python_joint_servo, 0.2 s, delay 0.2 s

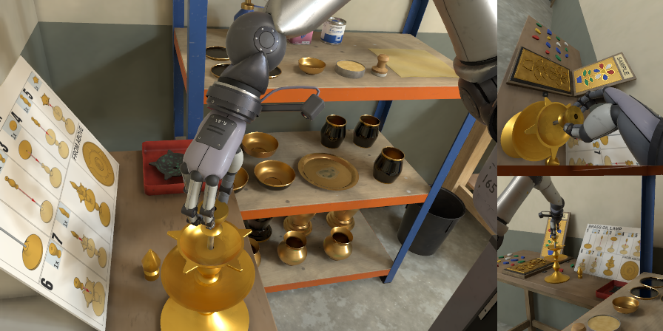R joints 143 7 27 91 8 -30 -51, 531 39 245, 0 0 -100, 52 85 0, 29, tips 14 19 104, 20 60 105, 5 61 105, -9 36 47. Torso joints 768. Base. Camera 549 392 578, -12 -79 -60, -99 7 10
arm.servo_j([2.493, 0.121, 0.476, 1.590, 0.136, -0.515, -0.890])
arm.gripper.move(0.029)
arm.move_thumb(0.014, 0.019, 0.104)
arm.move_index(0.020, 0.060, 0.105)
arm.move_middle(0.005, 0.061, 0.105)
arm.move_ring(-0.009, 0.036, 0.047)
torso.move(0.768)
base.move(0.000, 0.000, 0.000)

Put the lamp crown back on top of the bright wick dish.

arm.servo_j([2.466, 0.124, 0.478, 1.603, 0.132, -0.480, -0.902])
arm.gripper.move(0.014)
arm.move_thumb(0.014, 0.039, 0.098)
arm.move_index(0.019, 0.049, 0.102)
arm.move_middle(0.005, 0.051, 0.102)
arm.move_ring(-0.009, 0.037, 0.047)
